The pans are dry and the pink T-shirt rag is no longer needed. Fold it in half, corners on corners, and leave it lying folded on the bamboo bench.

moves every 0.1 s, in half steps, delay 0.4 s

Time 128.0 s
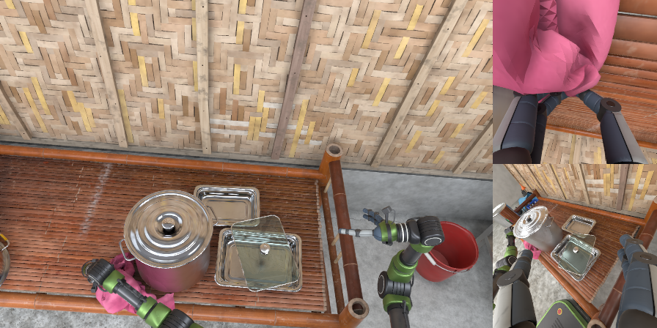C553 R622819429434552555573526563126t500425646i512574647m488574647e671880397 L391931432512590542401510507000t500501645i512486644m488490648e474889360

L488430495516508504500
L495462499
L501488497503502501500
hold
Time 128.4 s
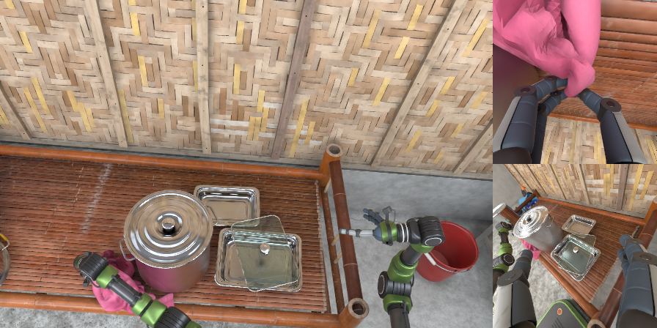C553 R622819429434552555573526563126t500425646i512574647m488574647e671880397 L388915432511587547401506512000t500501645i512486644m488490648e471883358

hold
hold
L502496499
R501494497e497496499 L502492499e501492502
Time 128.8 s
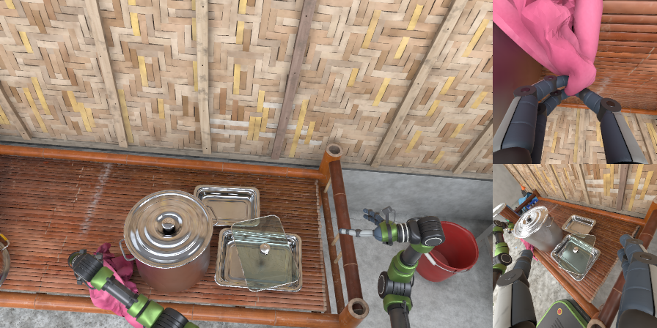C553 R622819429434552555573527563126t500425646i512574647m488574647e671880397 L387908432511585552401504515000t500501645i512486644m488490648e470881358

R501486497e497490499 L502484499e501484502
R502478496e497480499 L502476499e501476502
R503470498e499472498 L501468497e501468502
R503460498e499464498 L501460497e501460502
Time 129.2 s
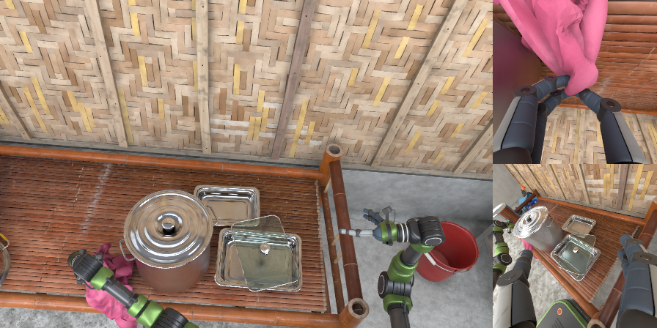C553 R622819429434552555573527563126t500425646i512574647m488574647e671879397 L387908432512585551401505515000t500501645i512486644m488490648e470881358

R502452499e498454501 L501450497e501452502
R501444497e498446501 L502442499e499446503
R501442497e498444501 L502438499e499446503
R502448496e498450501 L502446499e501450502
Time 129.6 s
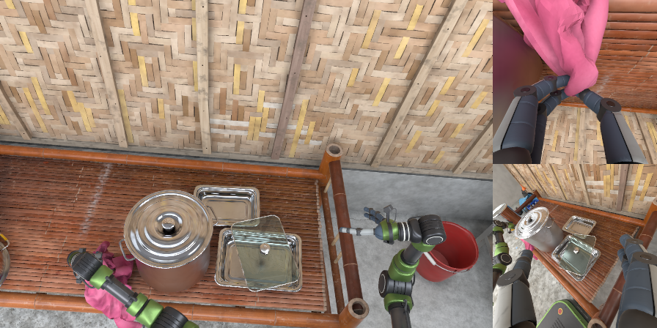C553 R622815429434552555573527563126t500425646i512574647m488574647e671875397 L386904432512585552401504515000t500501645i512486644m488490648e470876358

R503454498e498456501 L503450498e501452502
R503452498e499454498 L503448498e501450502
R502448499e497450499 L502446499e501446502
R502446496e498450501 L501444497e501446502
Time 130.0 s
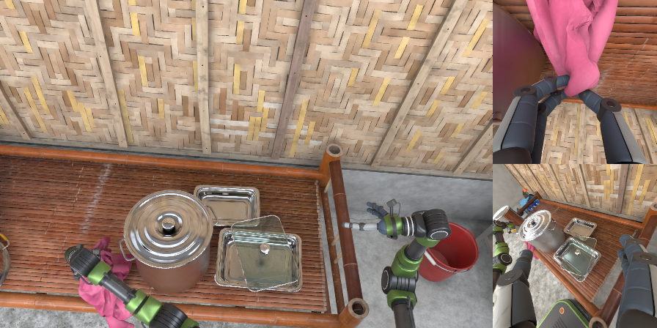C553 R622805429434552555573526563126t500425646i512574647m488574647e671865397 L386894432512585552401504515000t500501645i512486644m488490648e469868358

R501452497e497456499 L501452497e501452502
R501456497e497458499 L501452497e501454502
R502458499e497462499 L502456499e501456502
R503460498e499462498 L503458498e501458502
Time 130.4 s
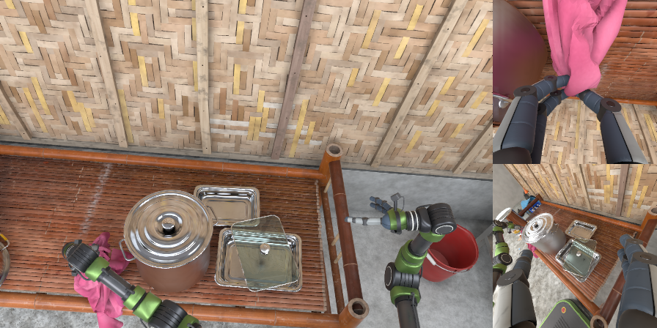C553 R622796429434552555573526563126t500425646i512574647m488574647e671857397 L386886432512585552401504515000t500501645i512486644m488490648e469859358

R503454498e499456498 L503452498e501452502
R502448496e497450499 L503446498e501446502
R502442496e498446501 L501440497e501442502
R502448496e498450501 L501446497e501446502
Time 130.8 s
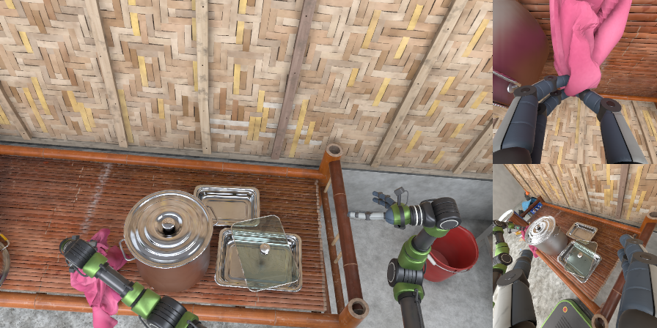C553 R622790429434552555573527563126t500425646i512574647m488574647e671850397 L386879432512585552401504515000t500501645i512486644m488490648e469852358

R502454499e497456499 L501452497e501452502
R502456499e497458499 L503452498e501452502
R502454499e497456499 L503450498e501450502
R502450496e497454499 L503448498e501448502
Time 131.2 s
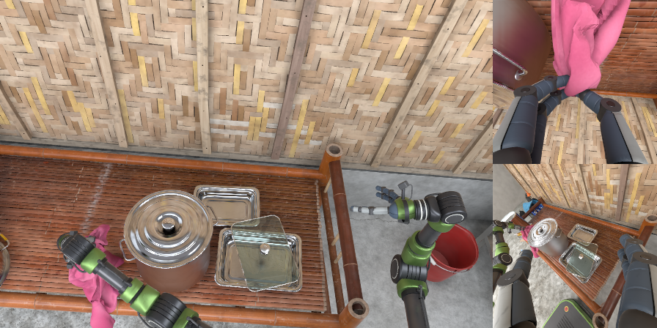C553 R622781429434552555573526563126t500425646i512574647m488574647e671841397 L386870432512585552401504515000t500501645i512486644m488490648e469843358

R502446496e498450501 L502444496e501446502
R502446496e498450501 L501446497e501446502
R502452496e497454499 L501450497e501448502
R502452496e497454499 L502448499e501448502
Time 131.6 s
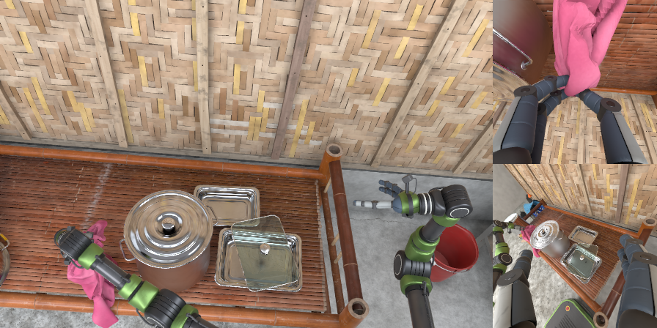C553 R622772429434552555573526563126t500425646i512574647m488574647e671833397 L386861432512585552401504515000t500501645i512486644m488490648e469835358

R503454498e497456499 L503450498e501452502
R503454498e497456499 L503450498e501452502
R503452498e497454499 L502450496e501450502
R502450496e497452499 L502448496e501446502
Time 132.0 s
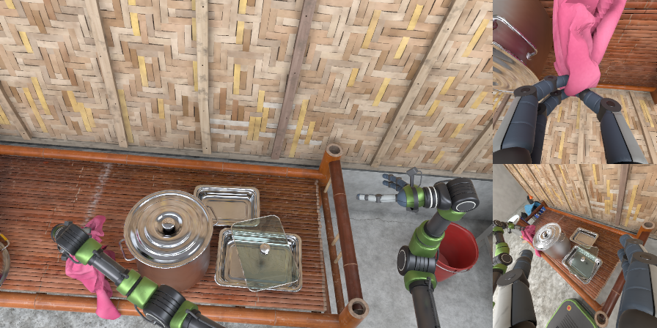C553 R622763429434552555573527563126t500425646i512574647m488574647e671824397 L386853432512585552401504515000t500501645i512486644m488490648e469827358

R502448496e497450499 L502446496e501444502
R502446496e497448499 L503444498e501442502
R503442498e497446499 L502440499e501440502
R503444498e498446501 L502442499e499442503
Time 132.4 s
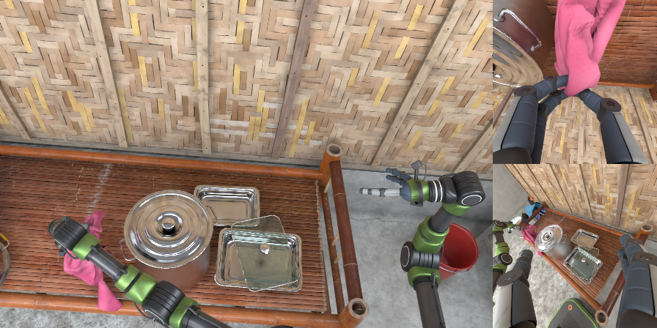C553 R622756429434552555573527563126t500425646i512574647m488574647e671816397 L386846432512585552401504515000t500501645i512486644m488490648e469818358

R502450496e498452501 L502448496e499448503
R501452497e497454499 L502450496e501450502
R501452497e497454499 L502448496e501448502
R502450496e497454499 L503448498e501446502
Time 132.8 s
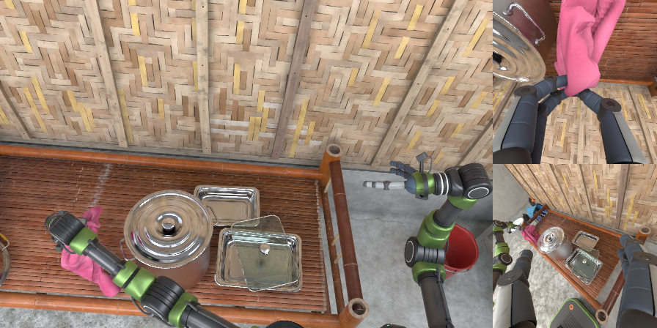C553 R622746429434552555573526563126t500425646i512574647m488574647e671807397 L386835432512585552401504515000t500501645i512486644m488490648e469809358

R502454496e497456499 L503452498e501448502
R503460498e498462497 L503458498e501452502
R503470498e496472498 L502468496e501462502
R503480498 L502478496e501474502
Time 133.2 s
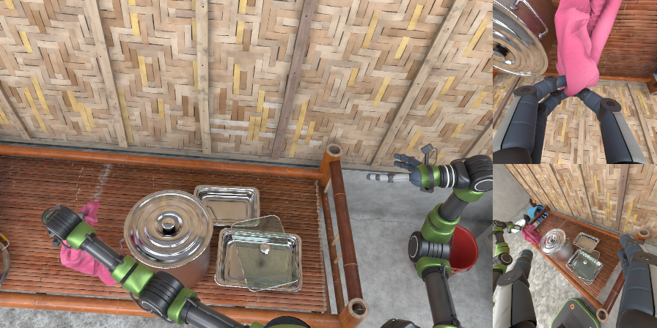C553 R622738429434552555573526563126t500425646i512574647m488574647e671798397 L386827432512585552401504515000t500501645i512486644m488490648e469801358

hold
hold
R502496496
hold
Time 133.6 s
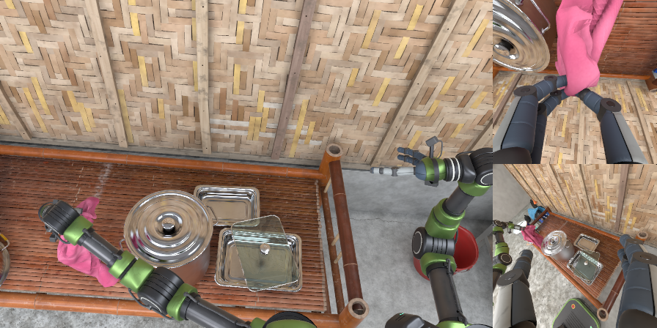C553 R622732429434552555573527563126t500425646i512574647m488574647e671793397 L386822432512585552401504515000t500501645i512486644m488490648e470794357

R502496496
L503494498
hold
hold
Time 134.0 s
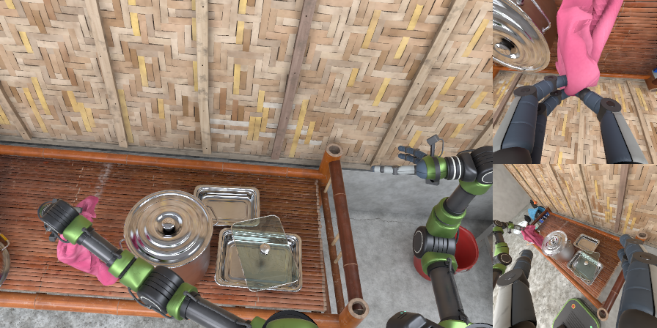C553 R622732429434552555573527563126t500425646i512574647m488574647e671792397 L386821432512585551401505515000t500501645i512486644m488490648e470794357

hold
hold
hold
hold
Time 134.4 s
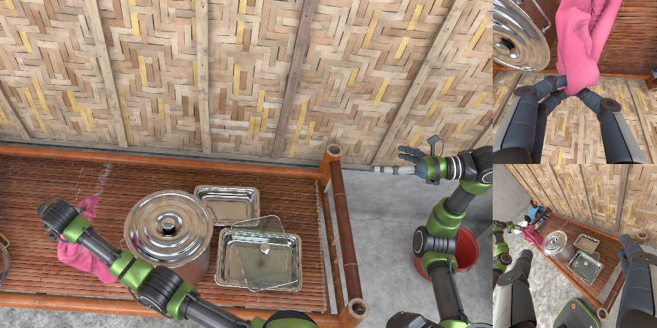C553 R622732429434552555573526563126t500425646i512574647m488574647e671792397 L386821432512585552401505515000t500501645i512486644m488490648e470794357

hold
hold
hold
hold
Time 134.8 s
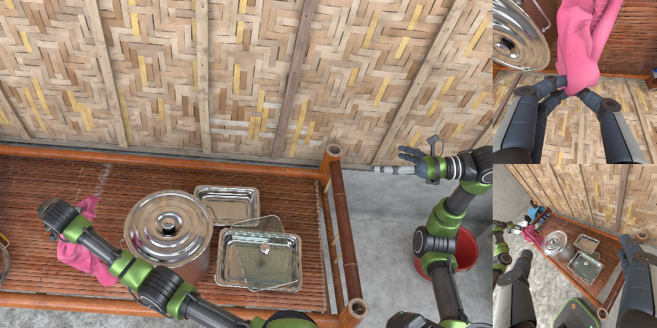C553 R622731429434552555573526563126t500425646i512574647m488574647e671792397 L386821432512585552401505515000t500501645i512486644m488490648e470794357

hold
hold
hold
hold
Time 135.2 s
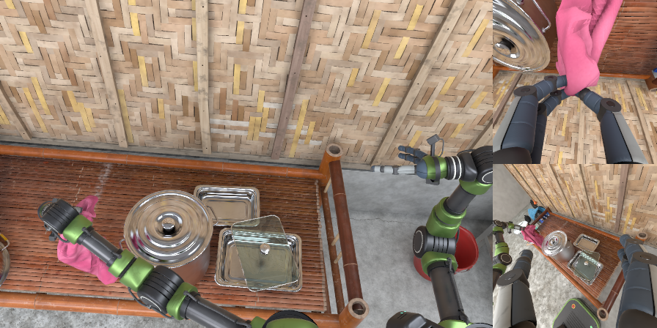C553 R622731429434552555573526563126t500425646i512574647m488574647e671792397 L386821432512585552401505515000t500501645i512486644m488490648e470794357

hold
hold
R502500496502510503500t500501500i500499500m500499500 L502482496503500501500
R500502496506522506500t500510500i500490500m500490500 L502466496
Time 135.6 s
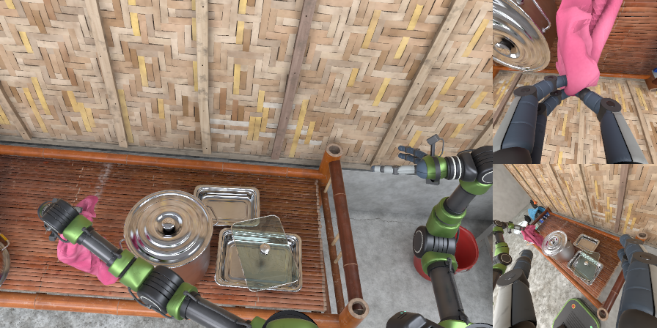C553 R622731429434552555573526563126t500425646i512574647m488574647e671792397 L386821432512585552401505515000t500501645i512486644m488490648e470794357

R499506494508534509500t500512500i500488500m500488500 L504450495507502501500
R498506492509540511500t500511499i500489499m500489499 L504442495507502501500
R498508492509544511500t500510499i500490499m500490499 L506440494509502500500
R495506491510544510500t500511500i500489500m500489500 L507438496509502500500
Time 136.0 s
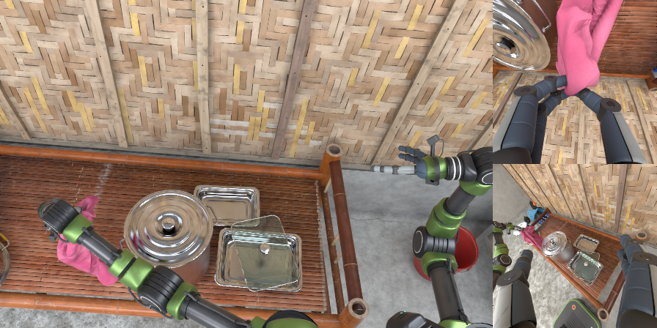C553 R622732430438549561577527557119t500431646i512567647m488567647e671794397 L386818432511584552401504515000t500501645i512486644m488490648e470794357

R496508493509546508500t500512500i500488500m500488500 L508438498509504500500
R496508493507546508500t500512500i500488500m500488500 L508438498507504501500
R494508494503546505500t500512500i500488500m500488500 L508440498507504501500
R494506494500546504500t500512500i500488500m500488500 L507440496507502501500
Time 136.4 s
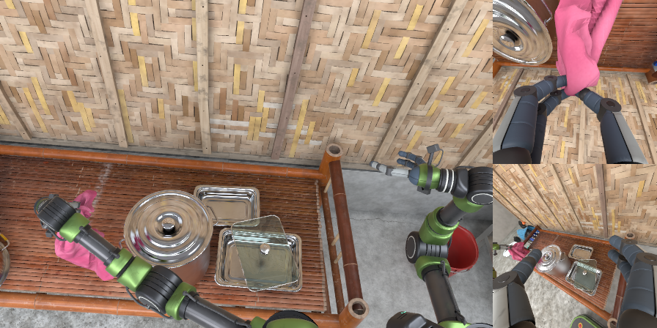C553 R622733429450543575587529540095t500443645i512555646m488555646e665800395 L387810432512582556401504516000t500501645i512486644m488490648e469792357

R493508495497548502500t500507500i500493500m500494500 L509444495509502500500
R494506494496548500500t500508499i500494499m500494499 L507448496507502501500
R494506494495548499500t500503500i500497500m500497500 L507458496507502501500
R494504494494548497500t500507499i500495500m500495500 L507462496
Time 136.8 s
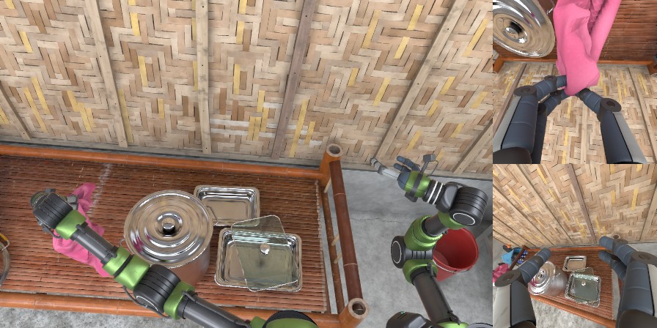C553 R621735429474540588594532513062t500460646i512539647m488539647e653803394 L388798432513579560402502518000t500501645i512486644m488490648e467788356

R495504496494548494500t500518496i500486498m500486498 L507466496504502500500
R495504496493548492500t500504500i500497500m500497500 L507468496504502500500
R495504496494548490500t500495502i500502501m500502501 L507470496504502500500
R495504496494548490500t500491502 L510470497504502500500
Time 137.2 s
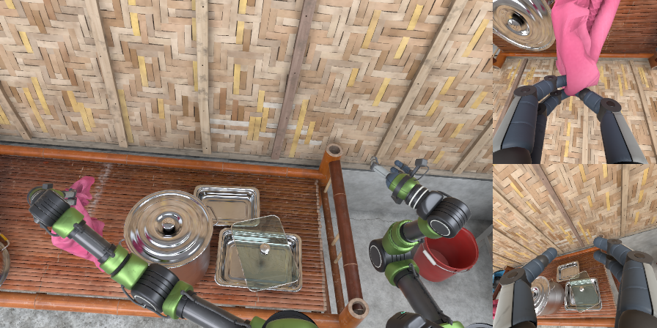C553 R620736429497542591594532489053t500465645i512535646m488535646e635802392 L389792432514577562402502519000t500501645i512486644m488490648e467786356

R494504497494548490500 L510468497504502500500
R494506497494546490500m500501500 L511462496507502501500
R492510498494546490500 L514448497507502501500
R489516497496542489500 L519432496512502500500
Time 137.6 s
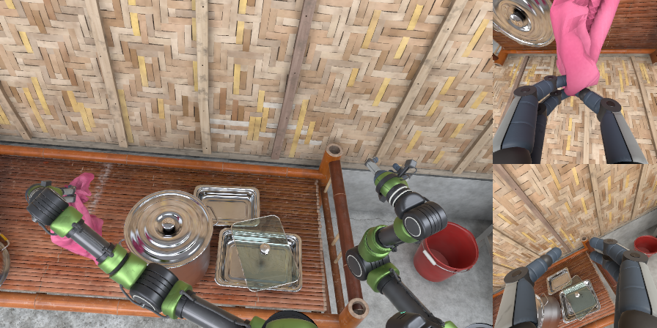C553 R619737428527546585587526458048t500467645i512532647m488532647e616801384 L390787431515575564402501521000t500501645i512486644m488490648e466785355

R484522493499524489500 L530408497513502499500
R482530489503502489500 L544388496517502497500
R480534486506482490500 L556378498519502496500
R479538487507472492500 L566376499519502496500
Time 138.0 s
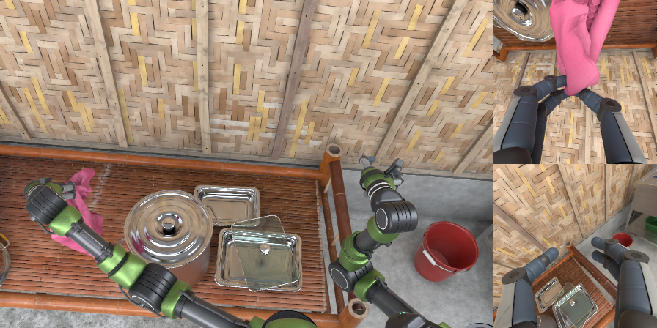C553 R617739428550546573575519436050t500466645i512533647m488533647e604802376 L392778431515572568402500522000t500501645i512486644m488490648e466783355

R475542484507466492500 L576384500520500495500
R473544485505464493500 L579396501519500494500
R480532489504474495500 L559430499513500495500
L533464497
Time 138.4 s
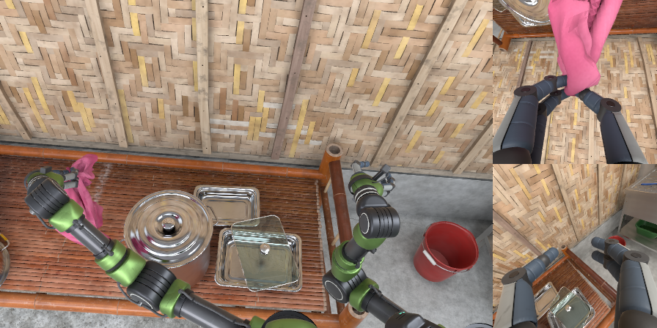C553 R613745426546541579581516444050t500466645i512533647m488533647e603810372 L401757432517564575402499522000t500501645i512486644m488490648e466780355

hold
hold
R503498498500500500500
hold
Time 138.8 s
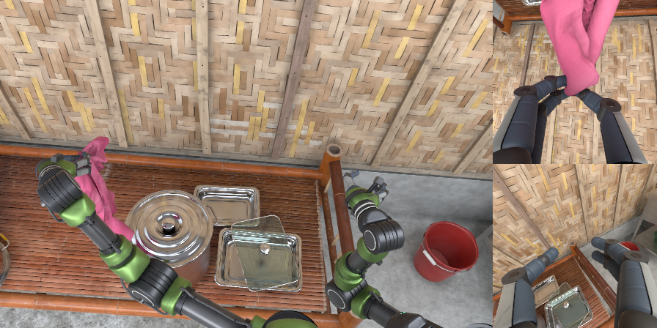C553 R610750425535538585589515457050t500466645i512533647m488533647e606818369 L410746432518558580402500522000t500501645i512486644m488490648e466779356

hold
R504498495
R506496494 L502496496
R506496494
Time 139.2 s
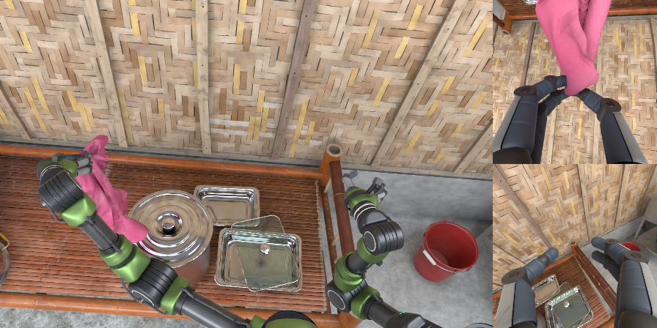C553 R610750425535538585589514457050t500466645i512533647m488533647e607818369 L410746432518558580402500522000t500501645i512486644m488490648e466779356

hold
L504496495
hold
hold
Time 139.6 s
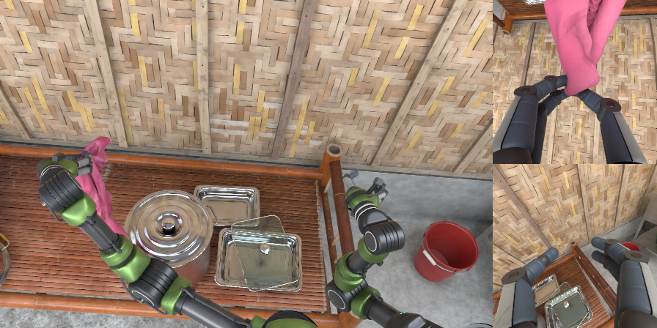C553 R610750425535538585589515457050t500466645i512533647m488533647e607817369 L410746432518558580402500522000t500501645i512486644m488490648e466779356

R492518493501486497500 L538470499509500500500
R479536487501474495500 L577446502515500498500
R472550484501468493500 L613440505517500497500
R471554482501468493500 L629452505511502496500
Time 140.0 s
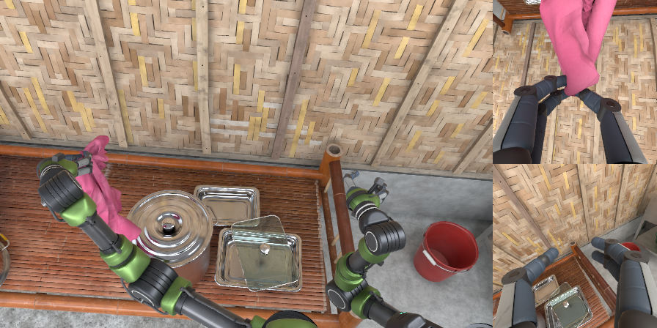C553 R610750425535538585589515457050t500466645i512533647m488533647e607817369 L410746432518558580402500522000t500501645i512486644m488490648e466779356

R470554485499472494500 L635472503507504496500
R470554485496474493500 L636482505503506498500
R474552487494476494500 L636490505503508498500
R477550488493476492500 L636490505502508499500
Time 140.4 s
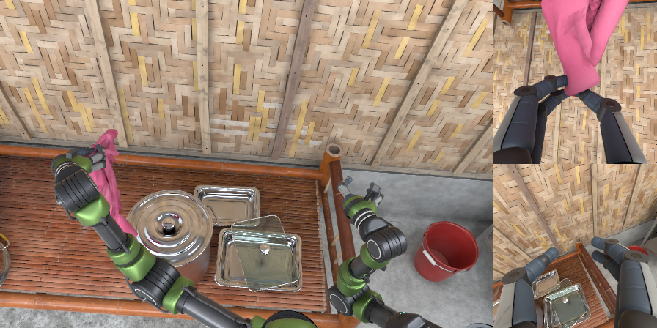C553 R605759423521536591596511474050t500466645i512533647m488533647e611825367 L428737433519550584402500522000t500501645i512486644m488490648e469784360

R480546489493470492500 L633492503504508500500
R482542489492462493500 L626492502507508501500
R485538490491456496500 L614496502512510500500
R486534492492454498500 L602496502513510499500
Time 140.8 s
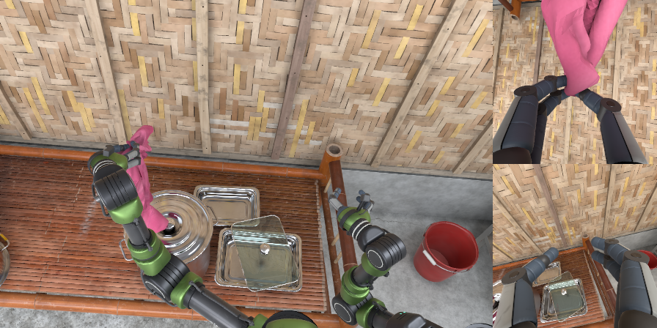C553 R599768421509538592599506488050t500466645i512533647m488533647e615832363 L452736435522549585403500525000t500501645i512486644m488490648e475790367

R486532492492454498500 L595498501513510499500
R486532492492454498500 L598498502516510500500
R482536492496456500500 L610502504516510500500
R479542491503462501500 L624506503517512502500
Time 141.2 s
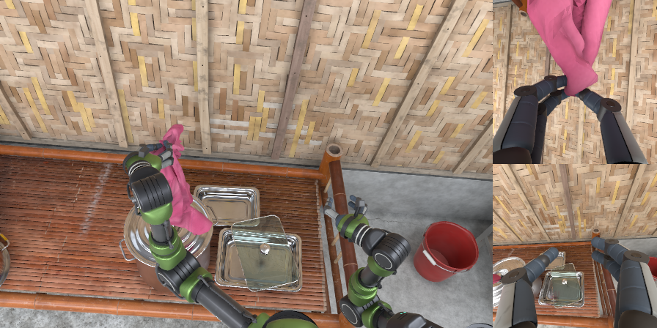C553 R596774420490542590600503509050t500466645i512533647m488533647e624836364 L469735436525544586404498529000t500501645i512486644m488490648e482796373

R472546491511468503500 L634516504517512502500
R469546490518472503500 L634526504516512500500
R467546491519472505500 L631538504512512500500
R467546491517468506500 L628548506506510503500
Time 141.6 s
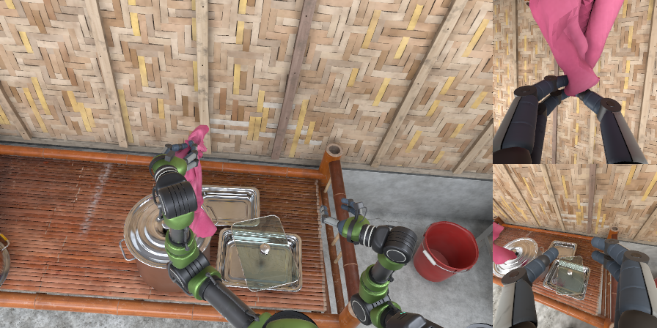C553 R592780419468545584594502534050t500466645i512533647m488533647e633841364 L487736437530536588406495534000t500501645i512486644m488490648e490802378

R467546494512464505500 L621560507502508503500
R466544496507458505500 L612572507498506504500
R463544500506458506500 L597588509491506505500
R462542501506460506500 L579602510486506508500
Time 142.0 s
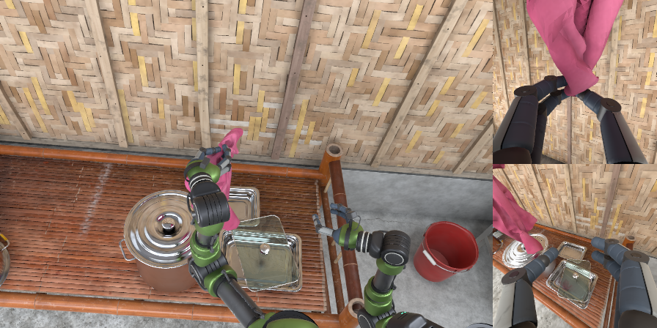C553 R586788417453535581586500550050t500466645i512533647m488533647e639850354 L510742438536529589409491540000t500501645i512486644m488490648e505812384

R462538501506464506500 L561612509478506510500
R466530501506468506500 L543612507474506510500
R475522500503474505500 L526598506475506509500
R484514500503480505500 L515578503479506507500
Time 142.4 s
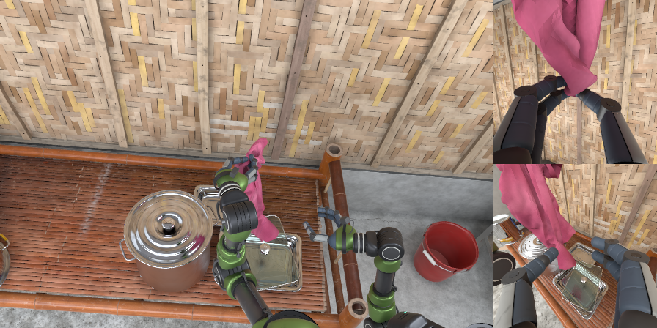C553 R579796417434530568572500570050t500466645i512533647m488533647e643853349 L527756440538533586410490543000t500501645i512486644m488490648e522825384

L507546501
L503520498
R501498497 L502504499498500501500
hold
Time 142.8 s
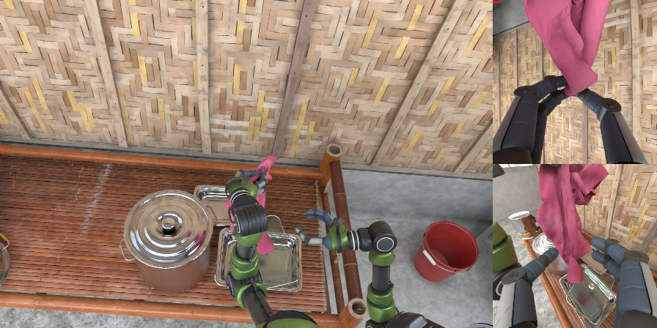C553 R574801417422526557559500581050t500466645i512533647m488533647e644854349 L533774442538547579412491547000t500501645i512486644m488490648e530835378

hold
hold
hold
R499500498
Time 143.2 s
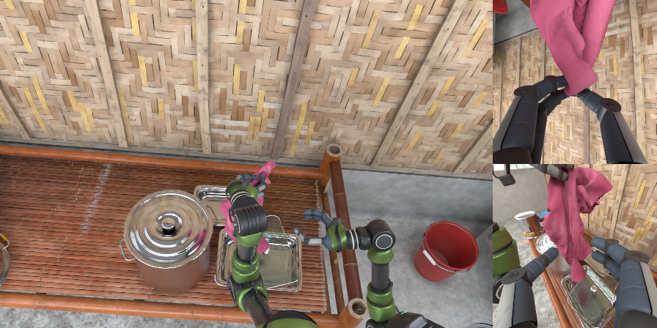C553 R573801417421526555557500582050t500466645i512533647m488533647e645854349 L533777442539550578413492548000t500500645i512486644m488490648e531836377

R498500497 L501498497
hold
hold
R501498497
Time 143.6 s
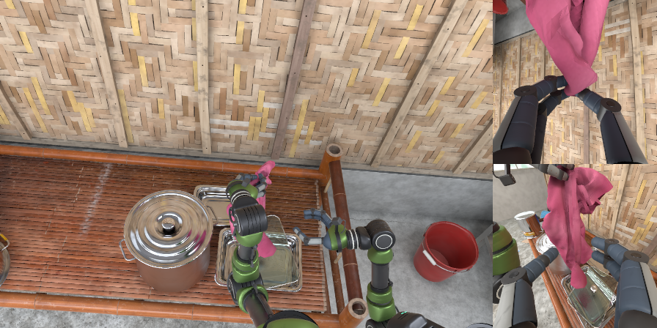C553 R573801417421526555557500582050t500466645i512533647m488533647e645854349 L533777442539550578413492548000t500500645i512486644m488490648e531836377

hold
hold
hold
hold
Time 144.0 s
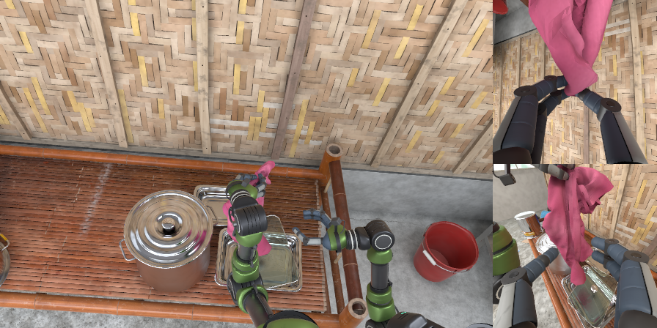C553 R573801417421526555557500582050t500466645i512533647m488533647e644854349 L533778442538550578413492548000t500500645i512486644m488490648e530836377

hold
hold
hold
hold
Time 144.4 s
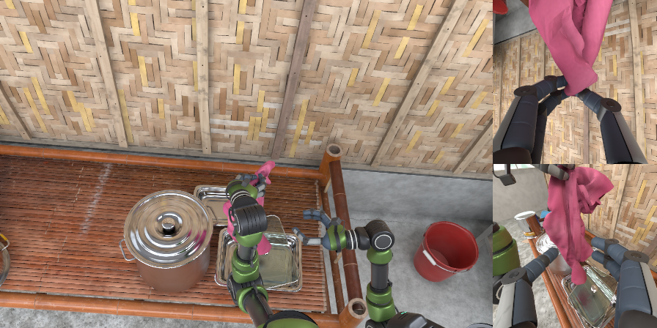C553 R572801417421526555557500582050t500466645i512533647m488533647e644854349 L533778442538550578413492548000t500500645i512486644m488490648e530836377

hold
hold
hold
hold
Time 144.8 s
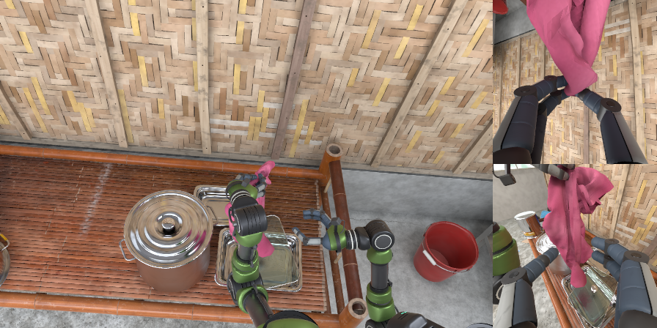C553 R573801417421526555557500582050t500466645i512533647m488533647e644854349 L533778442538550578413492548000t500500645i512486644m488490648e530836377

hold
hold
hold
hold
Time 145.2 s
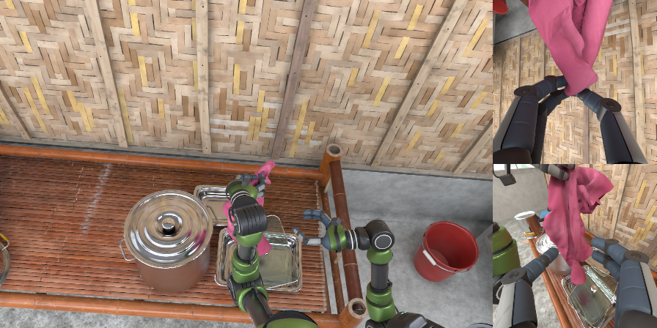C553 R573801417421526555557500582050t500466645i512533647m488533647e644854349 L533778442538550578413492548000t500500645i512486644m488490648e530836377

hold
hold
hold
R505494513509494495500t500497500i500504500m500503500
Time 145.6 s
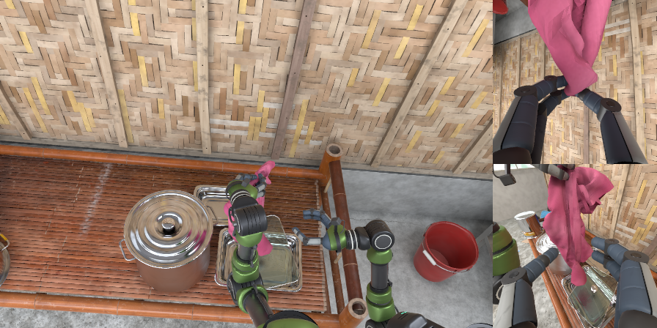C553 R573801417421526555557500582050t500466645i512533647m488533647e644854349 L533778442538550578413492548000t500500645i512486644m488490648e530836377

R507492528520490491500t500488500i500512500m500512500
R509488543530488488500t500488500i500512500m500512500
R510486550534486487500
R511484551538486485500
R509484552539486487500
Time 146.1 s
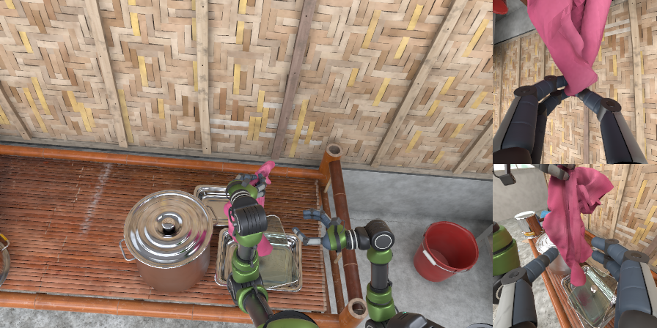C553 R573801419420525555555495583057t500462645i512537647m488537647e644852351 L533777442538550578413492548000t500500645i512486644m488490648e530836377

R507484549540486486500
R506486547541488488500
R506486547541488488500
R504484548540488489500
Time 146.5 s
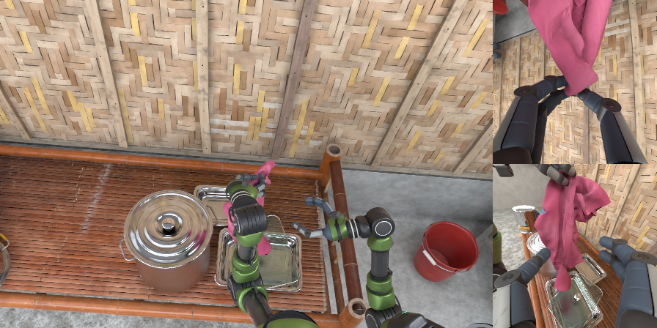C553 R574799427418521553548476584074t500454645i512545647m488545647e644847359 L533778442538550578413492548000t500500645i512486644m488490648e530836377

R497478555540486489500
R484476560540486489500
R468474564540484489500
R453476563539484487500
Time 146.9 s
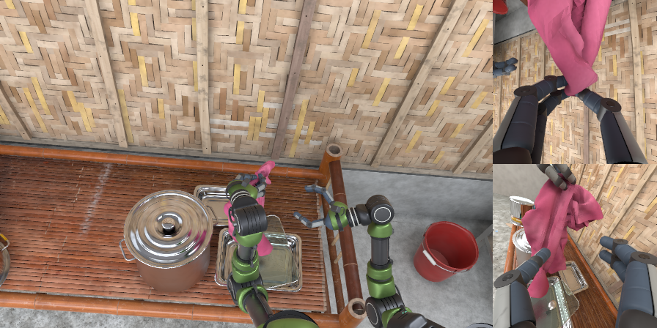C553 R575796436415514550539452579074t500454645i512545647m488545647e644842366 L533778442538550578413492548000t500500645i512486644m488490648e530836377

R448476555539484487500
R445480545537486488500
R439484539530488492500
R433490536519492496500
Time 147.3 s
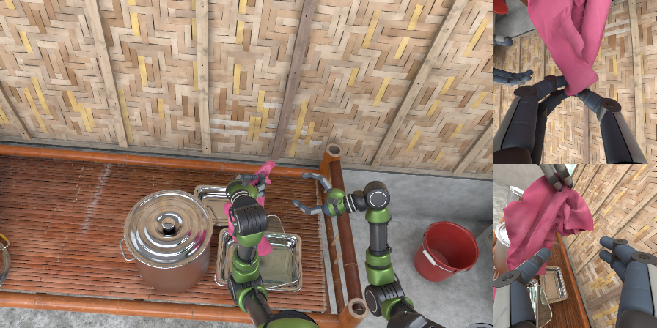C553 R570792448410508544527430567074t500454645i512545647m488545647e641834374 L533778442538550578413492548000t500500645i512486644m488490648e530836377

R431494532510496497500
R433498529503500498500
R442498524
R454498520
